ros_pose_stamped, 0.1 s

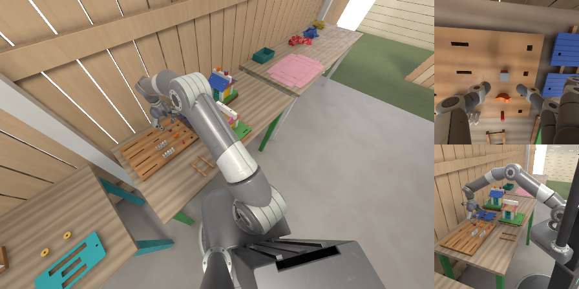R 671 331 100, 3 -7 -100, 56 -82 8, 53, tips 0 -46 176, 30 120 161, 0 30 178, -30 125 157. Base. Camera 9 144 812, 53 -11 -84, -20 -98 0
pose: {position: {x: 0.6714, y: 0.3310, z: 0.0999}, orientation: {x: 0.955, y: 0.294, z: 0.005, w: 0.040}}
gripper: {position: 0.0527}
thumb: {thumb_x: 0.0000, thumb_y: -0.0456, thumb_z: 0.1763}
index: {index_x: 0.0303, index_y: 0.1202, index_z: 0.1610}
middle: {middle_x: 0.0000, middle_y: 0.0304, middle_z: 0.1782}
ring: {ring_x: -0.0303, ring_y: 0.1246, ring_z: 0.1569}
base: {forward: 0.0000, left: 0.0000, turn_left: 0.000}

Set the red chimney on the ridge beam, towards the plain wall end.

pose: {position: {x: 0.6769, y: 0.3374, z: 0.0827}, orientation: {x: 0.955, y: 0.294, z: 0.012, w: 0.037}}
gripper: {position: 0.0404}
thumb: {thumb_x: 0.0000, thumb_y: -0.0336, thumb_z: 0.1763}
index: {index_x: 0.0303, index_y: 0.1246, index_z: 0.1567}
middle: {middle_x: 0.0000, middle_y: 0.0286, middle_z: 0.1782}
ring: {ring_x: -0.0303, ring_y: 0.1249, ring_z: 0.1566}
